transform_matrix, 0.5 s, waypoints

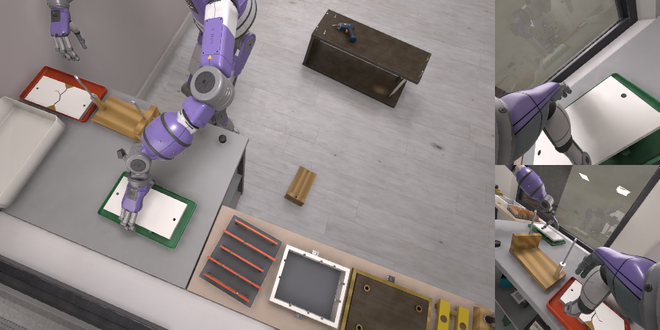R 430 -207 940, 10 27 -96, 75 61 26, 60, tips 15 9 125, 21 84 125, 4 84 125, -13 85 122. L 650 361 820, -1 3 -100, -94 -34 0, 96, tips 15 35 108, 21 -129 108, 4 -128 110, -13 -129 106. Base. Camera 557 739 1721, -28 -22 -94, -68 73 3
right matrix: -0.656 0.747 0.104 0.430 0.742 0.613 0.271 -0.207 0.138 0.255 -0.957 0.940; gripper: 0.060; thumb: 0.015 0.009 0.125; index: 0.021 0.084 0.125; middle: 0.004 0.084 0.125; ring: -0.013 0.085 0.122
left matrix: 0.335 -0.942 -0.008 0.650 -0.942 -0.335 0.028 0.361 -0.029 -0.001 -1.000 0.820; gripper: 0.096; thumb: 0.015 0.035 0.108; index: 0.021 -0.129 0.108; middle: 0.004 -0.128 0.110; ring: -0.013 -0.129 0.106
base: 0.000 0.000 0.000

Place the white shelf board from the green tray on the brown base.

right matrix: -0.656 0.748 0.103 0.430 0.742 0.613 0.271 -0.207 0.140 0.254 -0.957 0.940; gripper: 0.061; middle: 0.004 0.085 0.126; ring: -0.013 0.084 0.122
left matrix: 0.344 -0.939 0.000 0.646 -0.939 -0.344 0.006 0.359 -0.006 -0.002 -1.000 0.797; thumb: 0.015 0.033 0.110; index: 0.021 -0.126 0.110; middle: 0.004 -0.127 0.112; ring: -0.013 -0.127 0.108
base: 0.000 0.000 0.001
